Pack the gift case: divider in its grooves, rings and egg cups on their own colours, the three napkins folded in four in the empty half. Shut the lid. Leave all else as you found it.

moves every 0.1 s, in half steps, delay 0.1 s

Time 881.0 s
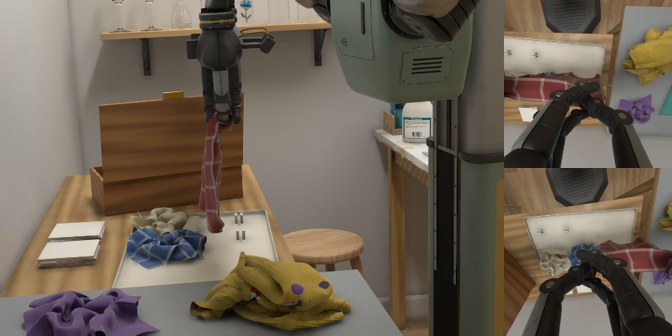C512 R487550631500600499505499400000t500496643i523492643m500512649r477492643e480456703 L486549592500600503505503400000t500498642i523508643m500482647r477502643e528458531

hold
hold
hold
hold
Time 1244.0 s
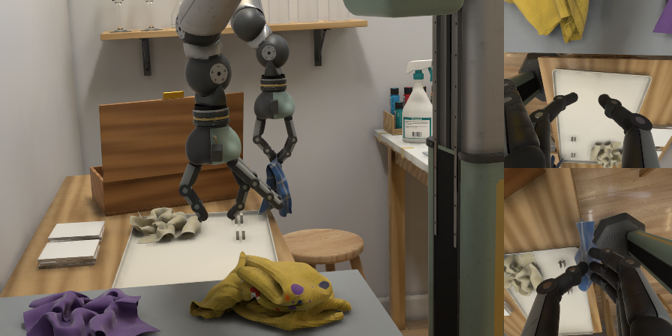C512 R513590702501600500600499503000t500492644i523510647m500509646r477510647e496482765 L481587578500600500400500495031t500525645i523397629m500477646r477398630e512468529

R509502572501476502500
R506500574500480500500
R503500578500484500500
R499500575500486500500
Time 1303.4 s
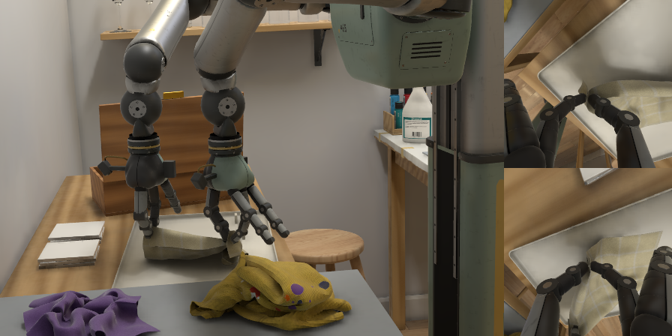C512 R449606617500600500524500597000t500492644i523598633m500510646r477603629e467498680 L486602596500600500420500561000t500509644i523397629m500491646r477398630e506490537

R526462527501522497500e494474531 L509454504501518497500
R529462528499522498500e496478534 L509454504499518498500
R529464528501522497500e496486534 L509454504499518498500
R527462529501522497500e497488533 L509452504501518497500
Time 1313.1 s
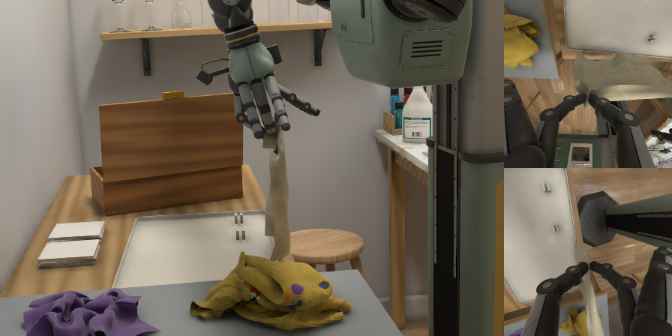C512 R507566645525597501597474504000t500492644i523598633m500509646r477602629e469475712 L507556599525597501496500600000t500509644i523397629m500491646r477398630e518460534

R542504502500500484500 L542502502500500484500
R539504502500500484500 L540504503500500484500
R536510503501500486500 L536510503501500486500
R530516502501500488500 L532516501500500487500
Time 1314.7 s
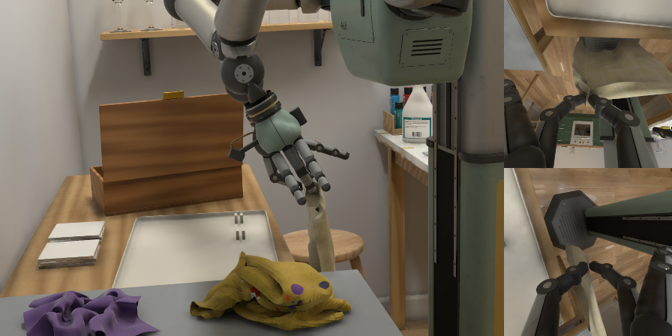C512 R523595646546589503588454504000t500492644i523598633m500510646r477603629e465501707 L522584600547588502495500600000t500509644i523397629m500491646r477398630e507482537

R472520499498500505500 L465522498
R468518499499500507500 L461520498500500504500
R466516500499500507500 L459518499500500504500e490500519
R463516499500500509500 L456518499499500507500
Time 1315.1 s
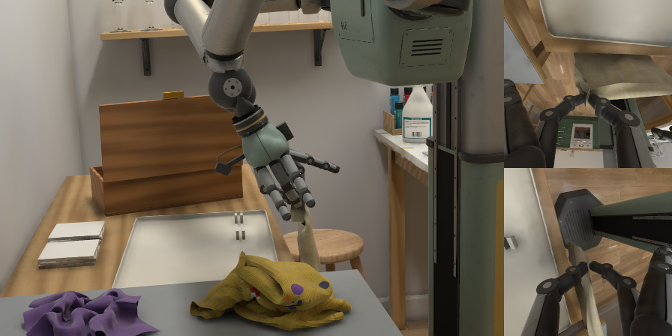C512 R517601646543590502590457505000t500492644i523598633m500510646r477603629e466503707 L514590599545589502495500600000t500509644i523397629m500491646r477398630e505485540

R463514499500500509500 L456516499499500507500
R463512499500500509500 L454514500499500507500
R461512498498500510500 L452516499500500509500
R458512498499500512500e500492496 L451516497498500510500
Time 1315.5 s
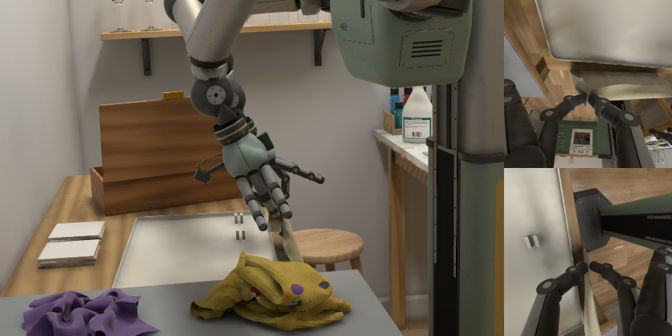C512 R508604645538593502592462505000t500492644i523598633m500510646r477603629e466502707 L504594599541591502495500600000t500509644i523397629m500491646r477398630e503485543

R456510499500500513500e498490492 L451516497498500510500
R454508500499500514500e498492496 L451514497499500512500
R456508499498500513500e499490498 L449514498499500512500
R455508497499500514500e499492494 L449514498499500512500
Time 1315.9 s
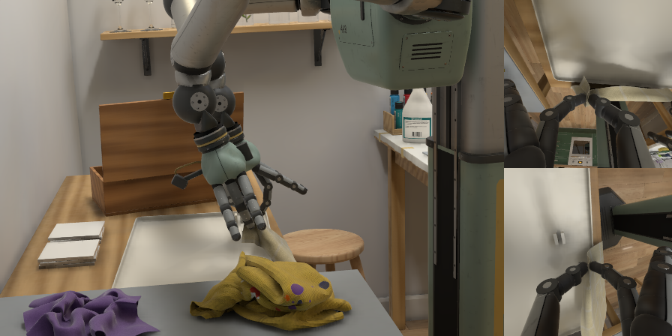C512 R498607645529596502596471505000t500492644i523598633m500510646r477602629e465501707 L493598598534594501496500600000t500509644i523397629m500491646r477398630e501486546

R454512500500500513500e500498496 L452518499499500512500e493508508
R453508498500502513500 L447514499500500513500e492506518
R455508497499502514500 L449514498499500512500
R456508499499500514500 L449516498499500512500
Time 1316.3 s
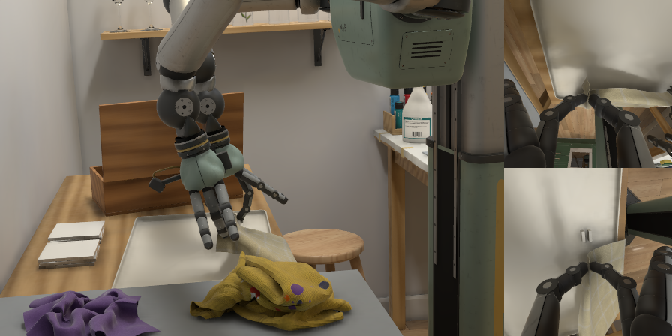C512 R488609644520598501598480505000t500492644i523598633m500509646r477603629e465499706 L481601598526597501496500600000t500509644i523397629m500491646r477398630e499487549

R457508500499500514500 L451516497499500512500
R456508499500500516500 L451518497499500514500
R456508499500500516500 L452520499499500514500
R458506498499500514500 L452520499499500512500
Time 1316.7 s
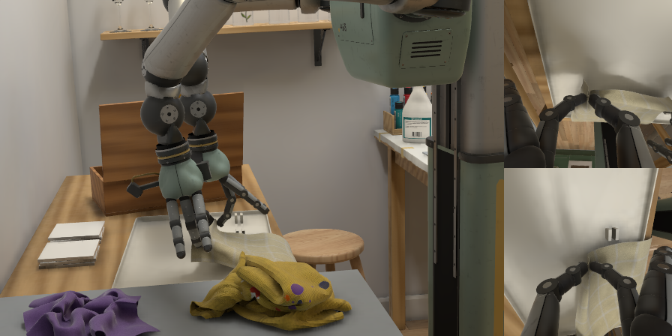C512 R477612644509600500599491505000t500492644i523598633m500509646r477602629e465499705 L469605597518598501495500600000t500509644i523397629m500491646r477398630e498489553

R458506498499500514500 L453518498499500512500
R459508499500500516500 L453518498499500512500e493526508
R461508498500500513500 L455518497499500512500e494534506
R465508498499500512500 L461518498499500512500
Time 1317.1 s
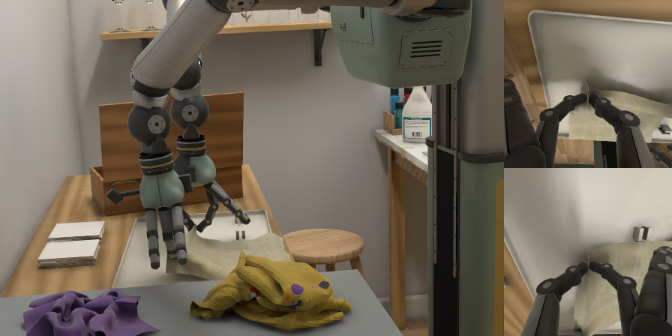C512 R467614643498600499600502505000t500492644i523598633m500509646r477602629e465499704 L458610597509600500496500600000t500509644i523397629m500491646r477398630e496494556

R470506498499500512500 L465516498500500509500
R475506500500500509500 L472516499499500507500
R479506500 L474514498
R482506501500500504500 L477512499500500504500
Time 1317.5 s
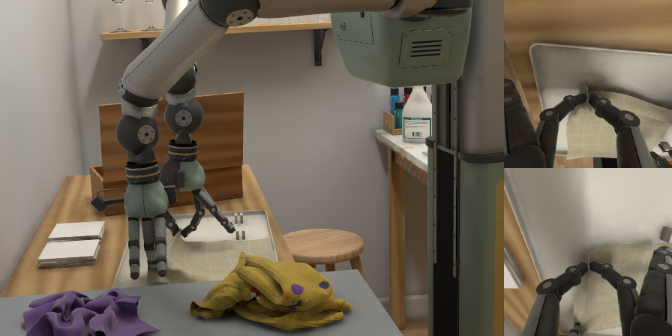C512 R460616643491600500599509505000t500492644i523598633m500509646r477603629e465500703 L450614596503600500496500600000t500509644i523397629m500491646r477398630e495498558

R482504501 L479512500500500504500
R484504500499500503500 L483512498500500504500
R493502499499500503500 L490506498
R500500500 L497500499
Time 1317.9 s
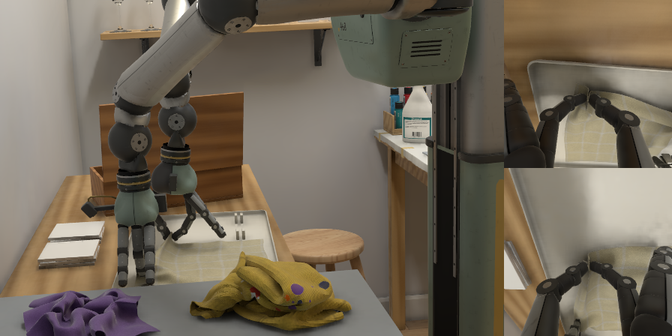C512 R455617643489599499599511505000t500492644i523598633m500509646r477603629e465501702 L444617596501600500496500600001t500509644i523397629m500491646r477398630e494501561

hold
hold
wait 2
L504500498
hold
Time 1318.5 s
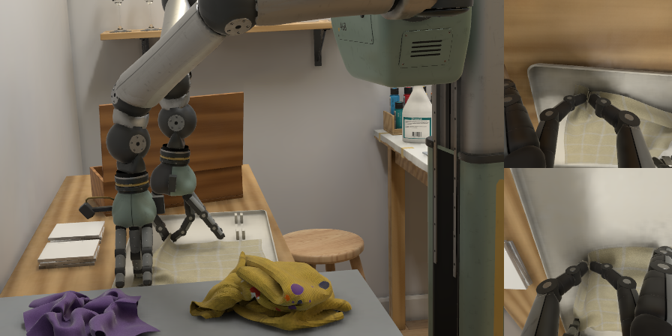C512 R455617643488599499599512505000t500492644i523598633m500509646r477603629e465501702 L444617596500600500496500600001t500509644i523397629m500491646r477398630e494501561

hold
L502498499
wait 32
R504502503500500496500
R506504503501500493500 L502500499
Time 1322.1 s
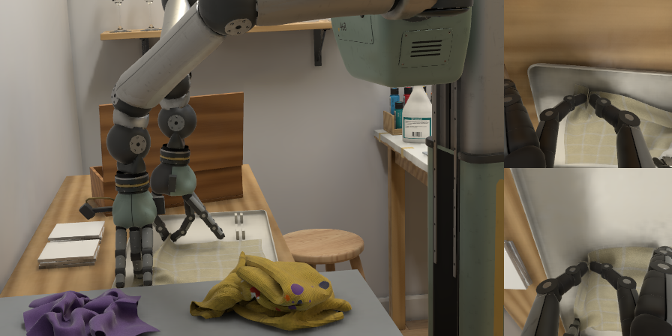C512 R455617643488599499599512505000t500492644i523598633m500509646r477603629e465501702 L444618596500600500496500600001t500509644i523397629m500491646r477398630e494501561

R508506502500500491500
R507506501500500491500 L502502499
R505502502
hold
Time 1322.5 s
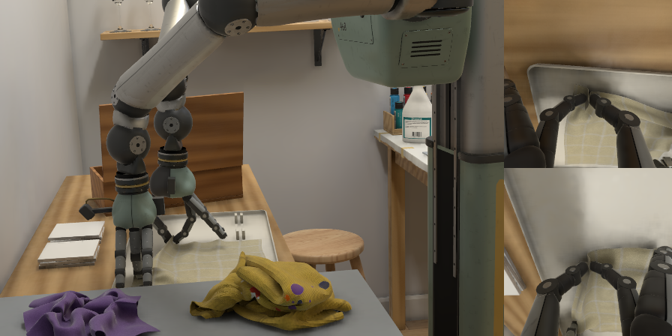C512 R456619643494600499600506505000t500492644i523598633m500509646r477603629e465502703 L444618596500600500496500600001t500510645i523397629m500491646r477398630e494502561

R503498501
hold
Rt500495501i500502498m500502501 Lt500504501m500497501
R503498501t500490501m500506501 L502496499t500508501m500493501
Rt500486501m500511501 Lt500513500m500488501
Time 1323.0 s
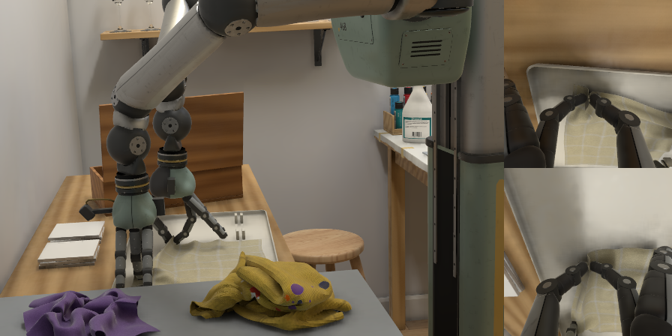C512 R456619643495600499600505505001t500491644i523598633m500509646r477603629e465502703 L444618596500600500496500600001t500510645i523397629m500491646r477398630e494502561

Rt500487500i500503498m500512500 Lt500512500m500488500
R502496499t500488500i500503498m500512500 L504496503t500512500m500489500
R504492500t500490500i500504497m500510500 L504492503500498500500t500510500m500490500
R504488500501500497500i500504496m500507500e500488496 L503488501500494500500
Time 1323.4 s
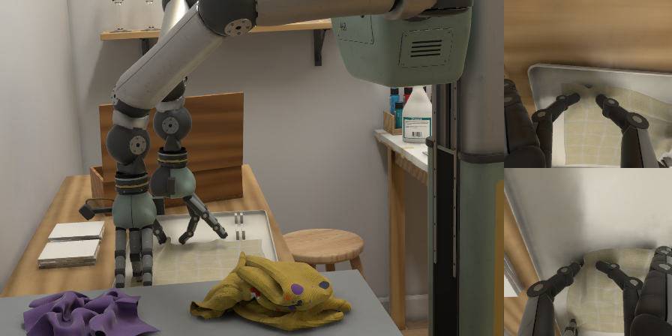C512 R457619643495600499600505505026t500477645i523599633m500521647r477603629e465502703 L444618596500600500496500600026t500522645i523397629m500479647r477398630e494501561

R503484501 L504484500498492501500
R503480501501500497500 L504478500498490501500
R505476502500500496500 L505474502500488500500
R503472501500500496500 L505470502500486500500
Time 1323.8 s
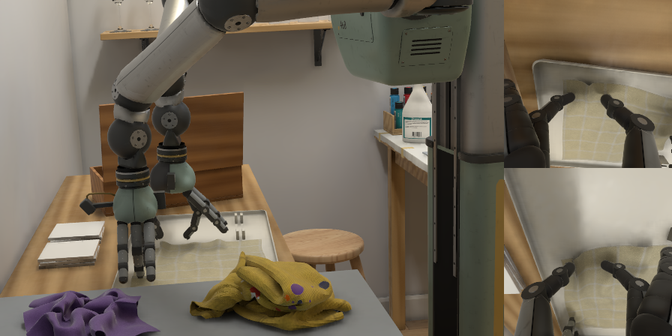C512 R457616643496600500600504505039t500471645i523602629m500528647r477603629e465499703 L444615596500600499490501599039t500529645i523397629m500472647r477398630e495499560

R504472500 L509472500500482500500
R507476501501500497500 L512474501500478500500
R508482502 L514478497500474500500
R508488502499502498500 L516484496500472500500
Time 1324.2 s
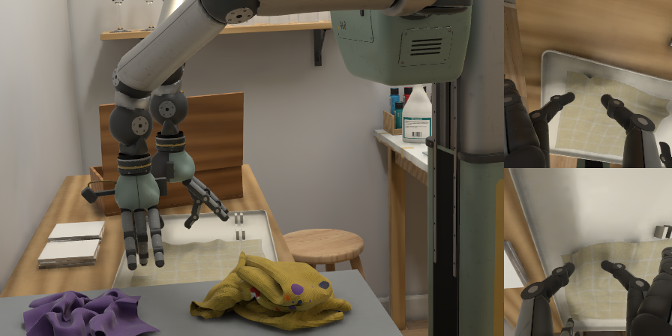C512 R458610643499600500600501505040t500471645i523603629m500528647r477603629e465496704 L446609596500600500477500597040t500529645i523397629m500472647r477398630e496497557

R510492502 L518488495500468500500
R513494502 L521490493500466500500
R513494502502502499500 L524492494500464500500
R513496502 L525492491500464500500
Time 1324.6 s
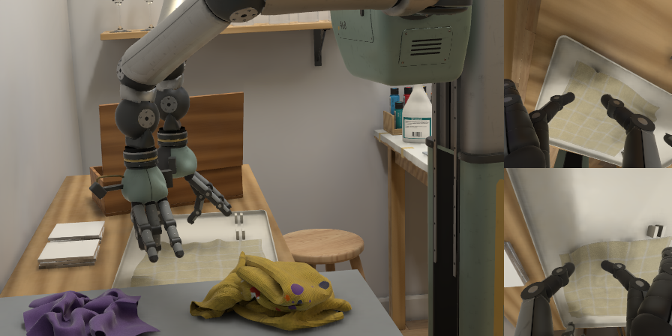C512 R460609644500600499600500504040t500471645i523603629m500528647r477603629e465495706 L449606595500600500454500589040t500529645i523397629m500472647r477398630e497496553

R513496502500502500500 L523492492500462500500
R513498502 L523492492500462500500
R513498502500502500500 L524494494500464500500
R513498502502502499500 L524496494500464500500
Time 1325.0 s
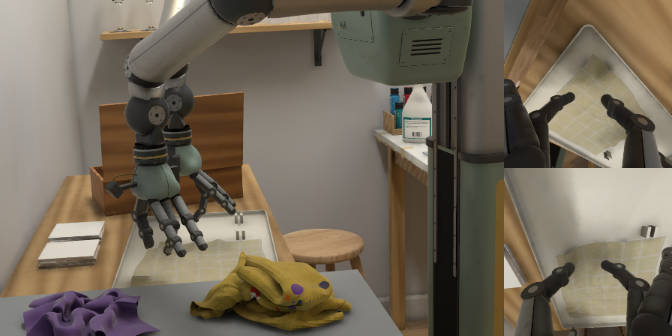C512 R462608644500600500600500503040t500470645i523603629m500528647r477603629e465495706 L454605593500600500431500573040t500529645i523397629m500472647r477398630e500497547

R513500502504502500500 L524500494498464501500
R513502502504502500500 L523502492498464501500
R513504502506502499500 L523506492500464500500
R512504501506500499500 L524508494500464500500
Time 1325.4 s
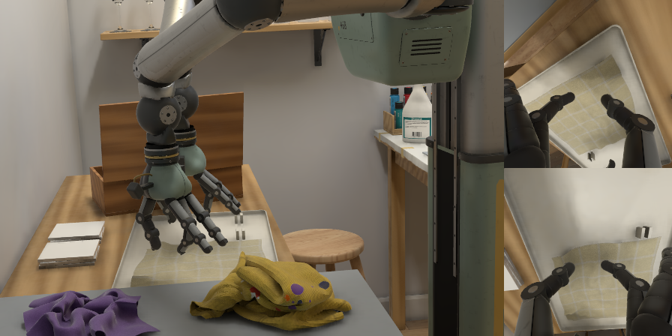C512 R464608645501600502600499501040t500470645i523603629m500528647r477603629e465496705 L458605592499600500414500551040t500529645i523397629m500472647r477398630e502499543

R512504501506500499500 L524508494500464500500
R512502501508502498500 L526508493500464500500
R512502501508502498500 L526508493500464500500
R513504500508500498500 L524508494500464500500
